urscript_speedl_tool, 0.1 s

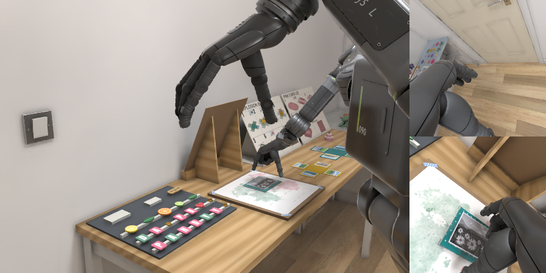R 241 522 1390, 0 100 0, -80 0 61, 72, tips 15 -12 123, 15 105 124, 6 43 75, -10 40 68, -22 39 60. L 33 113 517, 0 100 0, 100 0 5, 96, tips 15 12 123, 21 -106 124, 4 -106 125, -13 -107 122, -28 -104 102. Base. Camera 609, 0 27 96, 100 0 0

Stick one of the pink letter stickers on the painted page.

speedl(in_tool([0.006, -0.001, -0.001, 0.00, 0.00, 0.00]), a=5) # right
rq_move(66) # right
set_thumb([0.000, 0.000, 0.000]) # right
set_index([-0.004, -0.015, 0.003]) # right
set_middle([0.000, 0.000, 0.000]) # right
set_ring([0.000, 0.000, 0.000]) # right
set_little([0.000, 0.000, 0.000]) # right
speedl(in_tool([0.000, 0.000, 0.000, 0.00, 0.00, 0.00]), a=5) # left
rq_move(0) # left
set_thumb([0.000, 0.000, 0.000]) # left
set_index([0.000, 0.000, 0.000]) # left
set_middle([0.000, 0.000, 0.000]) # left
set_ring([0.000, 0.000, 0.000]) # left
set_little([0.000, 0.000, 0.000]) # left
set_base([0.000, 0.000, 0.00])
